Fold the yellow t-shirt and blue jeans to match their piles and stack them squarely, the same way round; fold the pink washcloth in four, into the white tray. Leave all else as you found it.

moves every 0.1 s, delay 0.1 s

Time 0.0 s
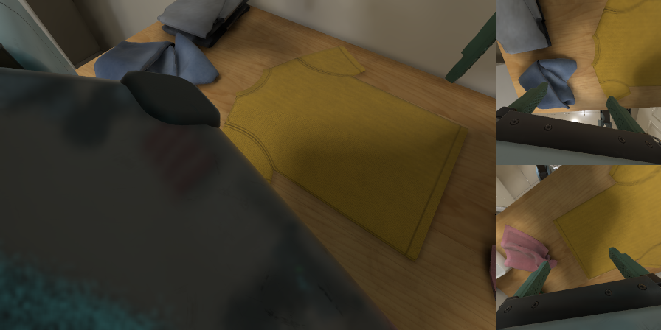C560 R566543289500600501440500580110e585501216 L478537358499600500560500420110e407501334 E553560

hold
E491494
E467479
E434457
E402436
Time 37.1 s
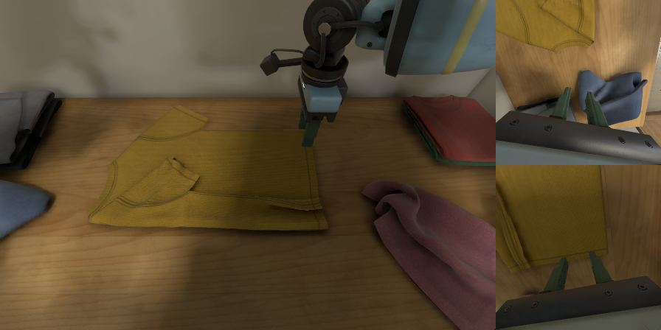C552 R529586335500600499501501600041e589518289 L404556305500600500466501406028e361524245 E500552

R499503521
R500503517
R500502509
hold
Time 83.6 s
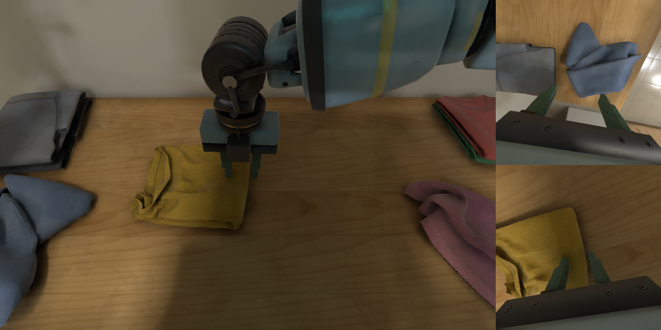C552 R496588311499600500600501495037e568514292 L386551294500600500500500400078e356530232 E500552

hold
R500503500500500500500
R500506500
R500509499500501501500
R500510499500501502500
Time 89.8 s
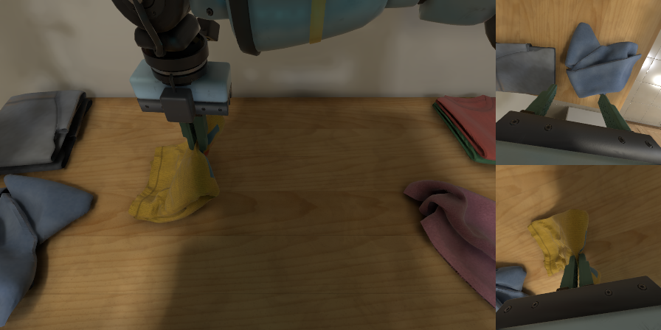C552 R479567312499600501600501494005e553507289 L386551294500600500500500400078e356530232 E500552

R493468501500499500500
R498466502500498500500
R503464502499497500500
R507463502500496500500
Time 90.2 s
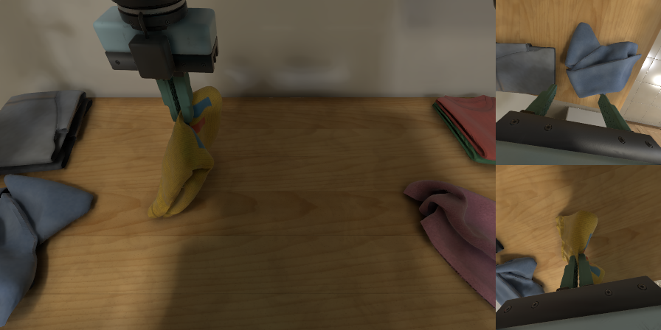C552 R476553313499600501600501496005e549502286 L386551294500600500500500400078e356530232 E500552

R511469503501494499500
R513477504501492499500
R516484505502490499500
R520487506504489499500
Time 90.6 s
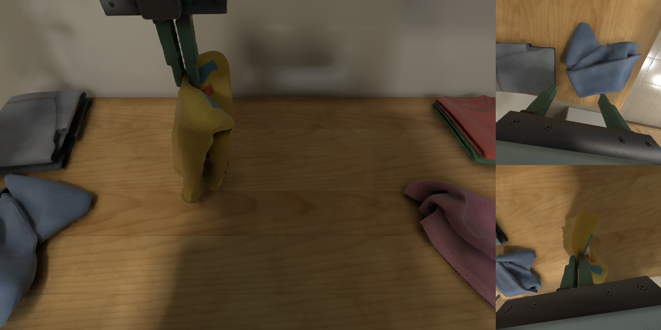C552 R481541314500600502600500506005e551497284 L386551294500600500500500400078e356530232 E500552

R525490506504488499500
R529491507504487499500
R532492508504487499500
R534493509504487499500e531495496
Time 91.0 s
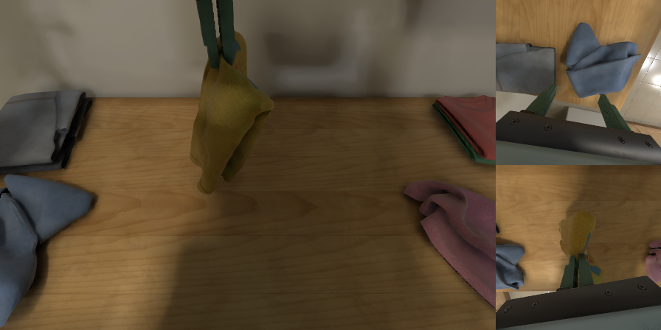C552 R493536317500600508597498525005e560495283 L386551294500600500500500400078e356530231 E500552

R535494509504487499500
R536495509505487498500
R536496509505487498500
R536497509504487498500
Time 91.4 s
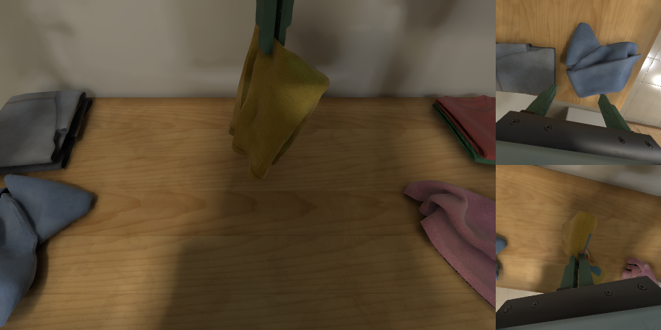C552 R508534321500599515590493543005e575494282 L386551294500600500500500400078e356530232 E500552

R536497509504487497500
R536498509504487497500
R537498509505488496500
R537498509505488496500
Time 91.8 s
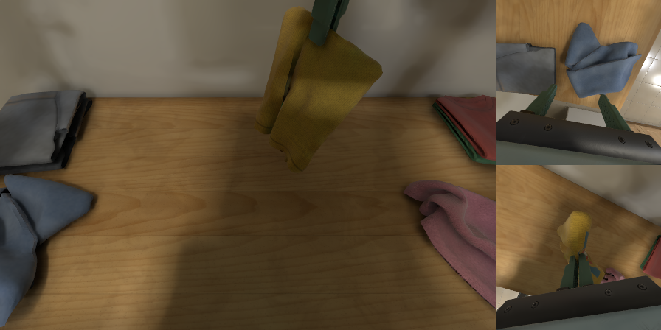C552 R524533325501598522579486559005e589496279 L386551294500600500500500400078e356530232 E500552

R538498509505488496500e528504488
R539498510504488496500
R539498510504488496500
R538499510505488496500
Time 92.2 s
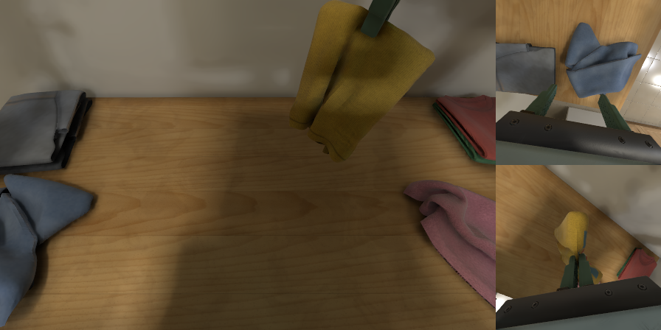C552 R541532329502596529566477572005e601499274 L386551294500600500500500400078e356530232 E500552

R538499510505488496500
R539498510505488496500
R538499510504488496500e524509484
R537499509504488496500
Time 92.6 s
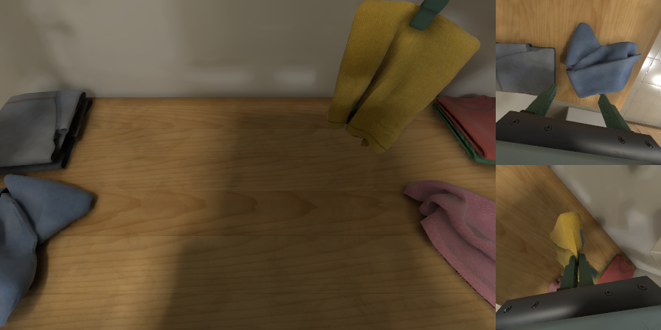C552 R558531334501593536550468580005e613504269 L386551294500600500500500400078e356530232 E500552

R536499509505489497500
R535500510505489497500e519518489
R534500510505491496500e516518491
R534500509504493496500e514512489
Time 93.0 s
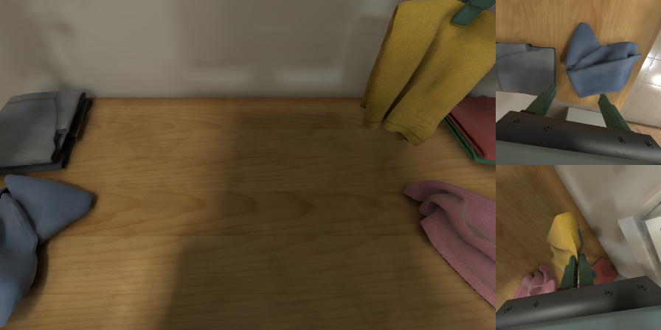C552 R574532338499590543534460585005e622510263 L386551294500600500500500400078e356530232 E500552

R532499509504494497500
R531500509505495497500
R531501508505495496500
R530500508505495497500
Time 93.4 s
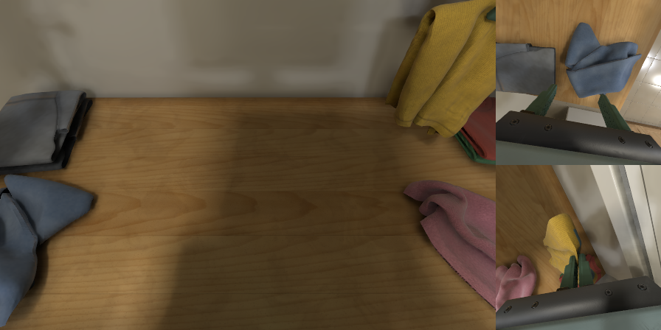C552 R588532342500587549525453585005e628514258 L386551294500600500500500400078e356530232 E500552

R529500508504495497500
R527500508504495497500
R526500508504496497500
R525500507504496497500
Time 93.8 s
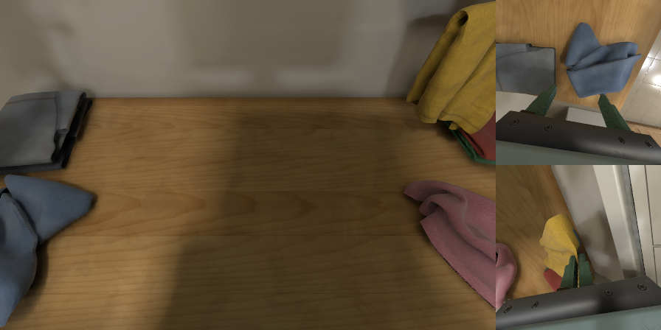C552 R601532345500584554516447583005e632518254 L386551294500600500500500400078e356530231 E500552

R524501507504496498500
R522501507504496498500
R522500506503496498500
R520500506503497498500
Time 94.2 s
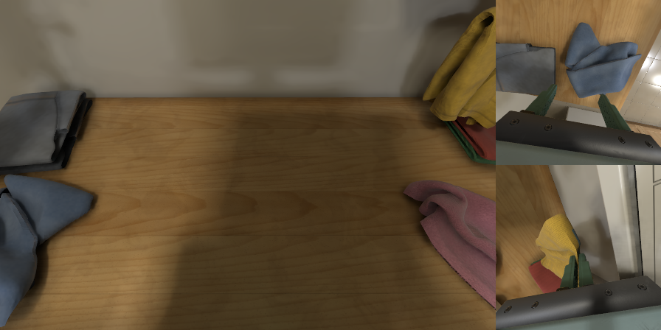C552 R611532348500581559509442581005e634521251 L386551294500600500500500400078e356530231 E500552

R518501506503497498500
R516501505503497498500e503501494
R510500502
hold
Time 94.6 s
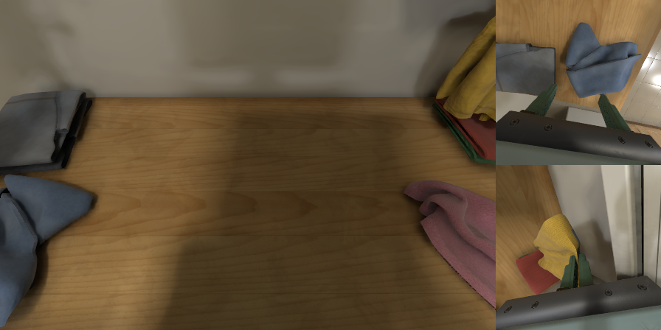C552 R619533351499579562504438579005e635522249 L386551294500600500500500400078e356530231 E500552

R500499500
hold
hold
E491496
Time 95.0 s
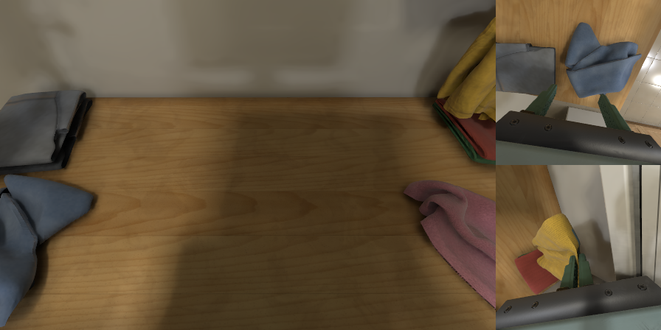C552 R619532351499579562504438579005e635522249 L386551294500600500500500400078e356530232 E500552

E466485
E432470
E400456
E380447
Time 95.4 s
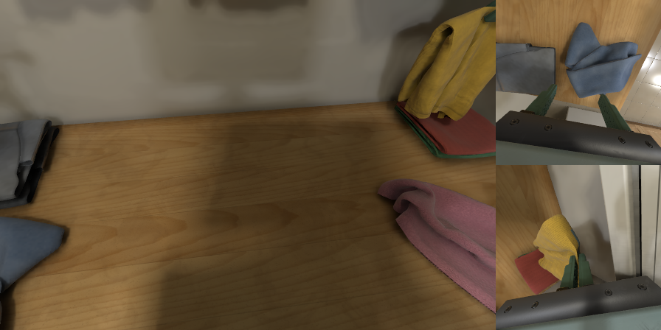C548 R596534368489579561490438578005e630524271 L377552273500600500518500402078e358532205 E490548

E377445
E392451
E421465
hold
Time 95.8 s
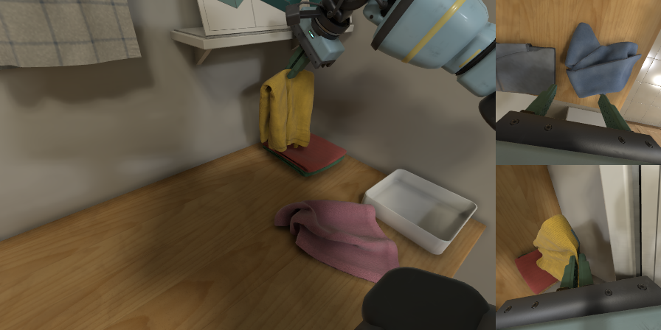C535 R515540395460579547453438563005e591529327 L370558205500600500563500423078e386537137 E461535

hold
hold
hold
hold
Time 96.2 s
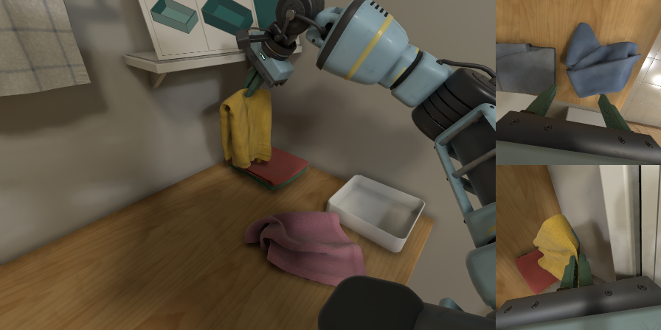C532 R497541396456579543447438558005e580530336 L373559191500600500571500430078e396538125 E455532

hold
hold
hold
hold
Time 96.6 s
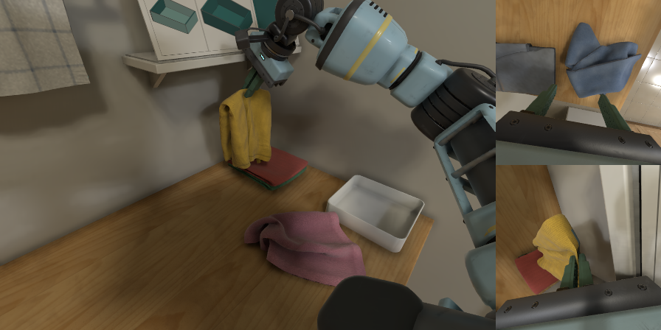C532 R497541396456579543447438558005e580530336 L373559191500600500571500430078e396538125 E455532

hold
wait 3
R506500493501500501500
R512501488502500502500
R512501490503500503500
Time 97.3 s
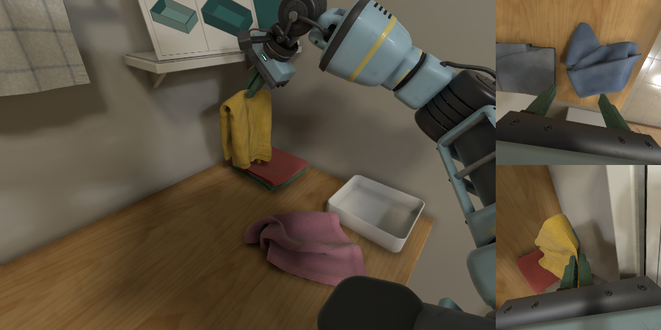C532 R499541394455578544447437557005e582531335 L373559191500600500571500430078e396538125 E455532

R507501494504499504500
R504501498505499505500
R502501501506500506500
R503501504508500507500
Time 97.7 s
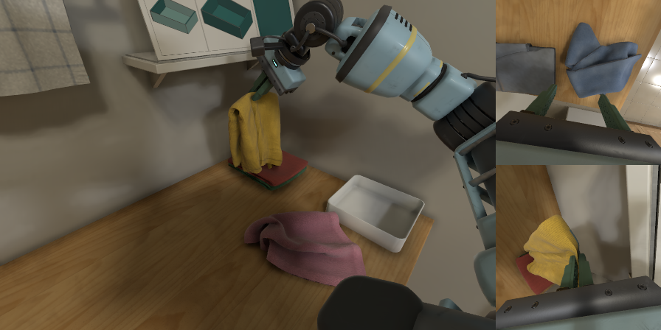C532 R502541392450572548451430553005e590534333 L373559191500600500571500430078e396538125 E455532

R504501505508500507500
R505501507508500508500
R505501508508499508500
R506502509509499508500
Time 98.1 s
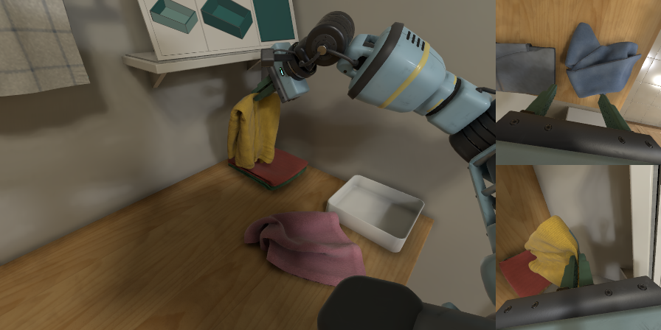C532 R503542394442559556460419543005e596539330 L373559191500600500571500430078e396538125 E455532

R507502510509500508500
R506502511508500508500
R505502513508500508500
R505503516508500507500
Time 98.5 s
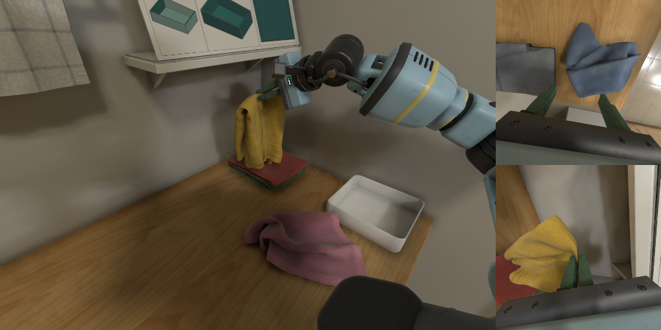C532 R506543399436544563470410532005e602543327 L373559191500600500571500430078e396538125 E455532

R504503519507500506500
R503502521507500506500
R503503521507500506500
R503502519506500505500
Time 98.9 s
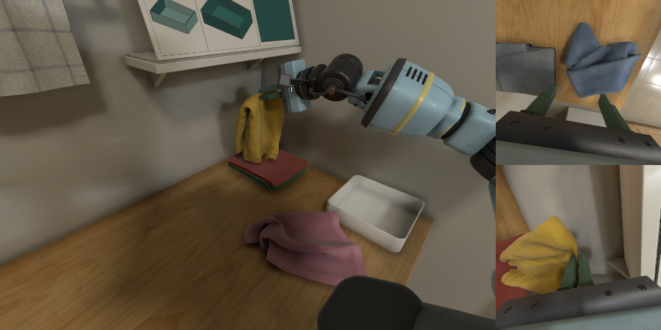C532 R507544407432531566478405522005e604544325 L373559191500600500571500430078e396538125 E455532

R502502516504500504500
R501501509
R500500503501500501500
hold
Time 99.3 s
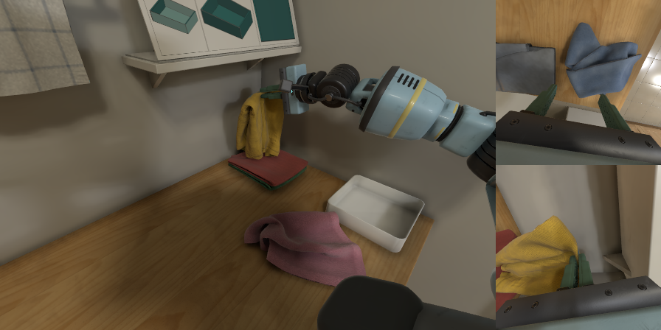C532 R508545413431524568483403517005e603545326 L373559191500600500571500430078e396538125 E455532

hold
hold
hold
R500500500
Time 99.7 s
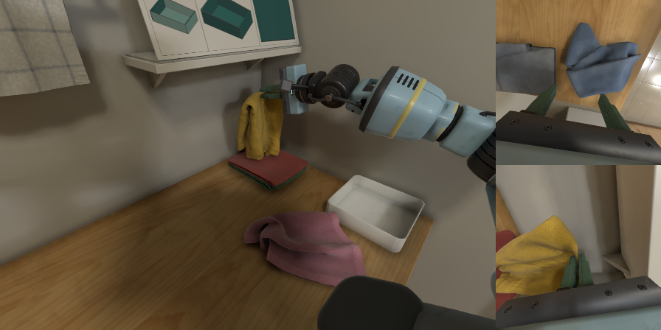C532 R508545413430524568483403517005e603545326 L373559191500600500571500430078e396538125 E455532

R499500502501500501500
R498501505503499502500
R496501507504498504500
R496501509504498505500
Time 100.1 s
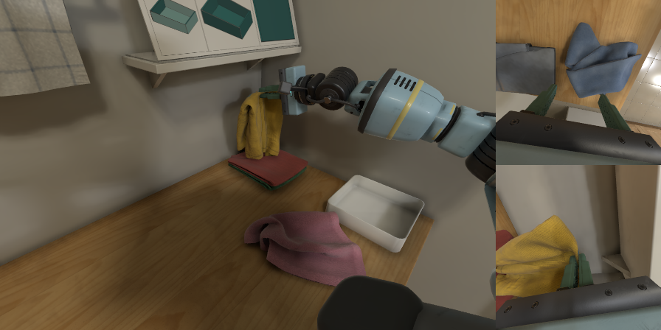C532 R507545414429521568485402514005e603545326 L373559191500600500571500430078e396538125 E455532

R494501511504498504500
R493501512504498504500
R491501512503497504500
R491501512502496503500
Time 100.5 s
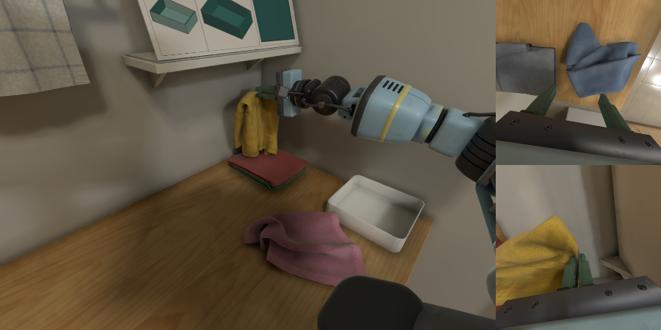C532 R504545419426512566491401508005e600545328 L373559191500600500571500430078e396538125 E455532

R490500513502496502500
R489500514502497501500
R489501512501497501500
R491501510500497501500
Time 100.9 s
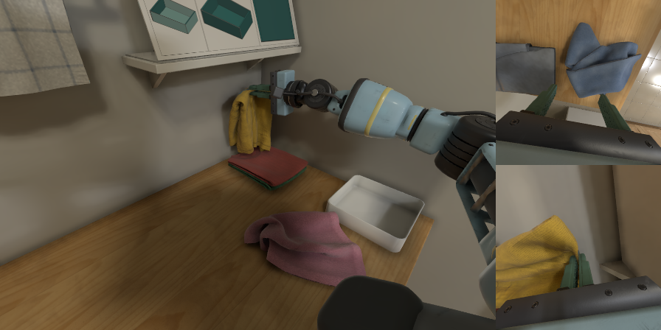C532 R500546424422509562493400506005e594546332 L373559191500600500571500430078e396538125 E455532

R495500506
hold
R500499500
hold
hold
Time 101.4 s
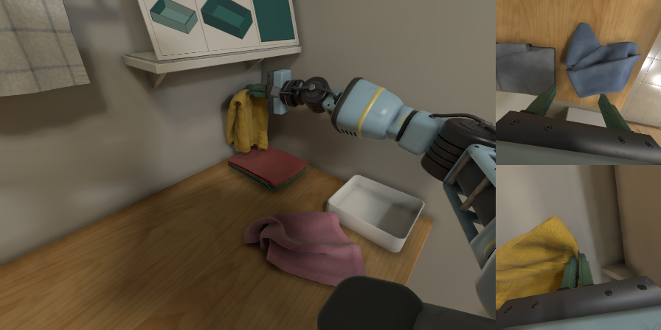C532 R498546427421508561494400506005e589548334 L373559191500600500571500430078e396538125 E455532

hold
hold
R503502496
R507504493
R510506491500501500500
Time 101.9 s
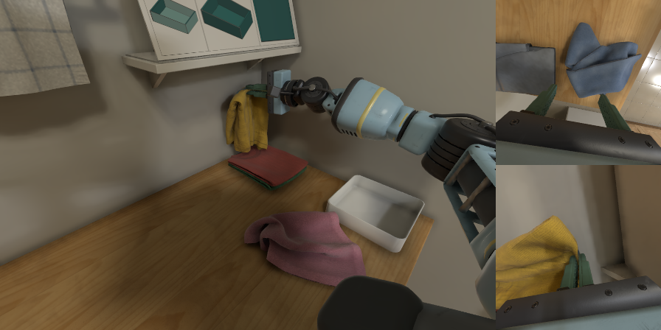C532 R499546426421508561494400506005e590548334 L373559191500600500571500430078e396538125 E455532

R511507489
R511507488500501499500
R512509488499502499500
R513509487499502499500
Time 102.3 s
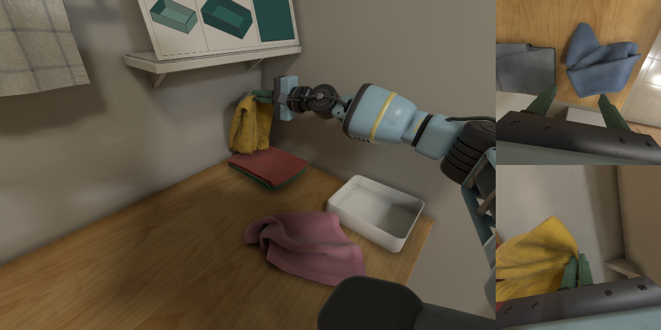C532 R503549422422509562493400506005e597548330 L373559191500600500571500430078e396538125 E455532

R514510486499502498500
R514511486498502497500
R513513487497503497500
R512515487497503497500
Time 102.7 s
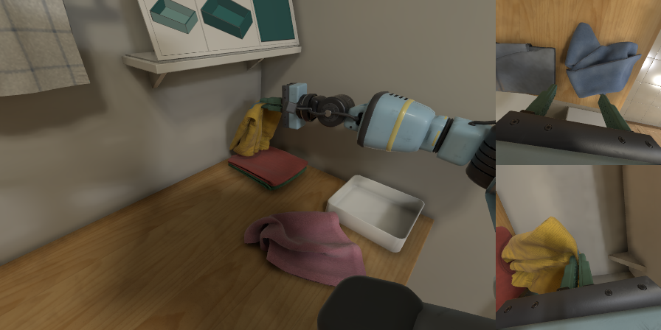C532 R509554416424513564491401508005e604547326 L373559191500600500571500430078e396538125 E455532

R512516488497502496500
R512517489496502496500
R511517489496502496500
R509516490497501496500
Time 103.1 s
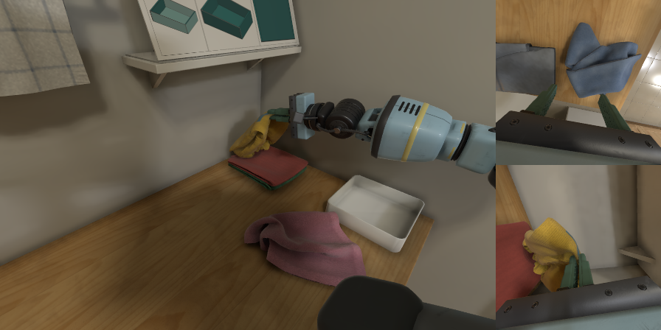C532 R515561411427520566486402514005e610547321 L373559191500600500571500430078e396538125 E455532

R508516491497501497500
R508516492497501497500e506505494 Le499500500
R507515493497501497500
R505511494498501497500
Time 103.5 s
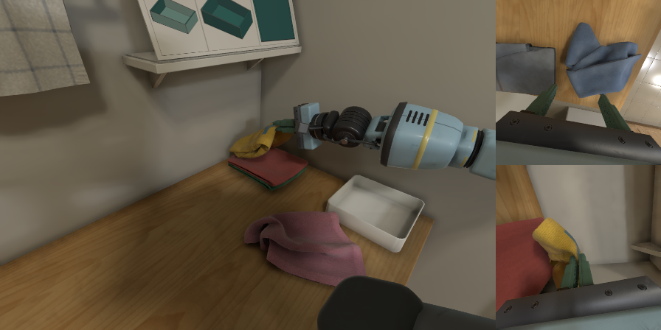C532 R519567406430527566481404519005e613548318 L373559191500600500571500430078e396538125 E455532

R504511495498501498500
R503507498498501499500
hold
hold
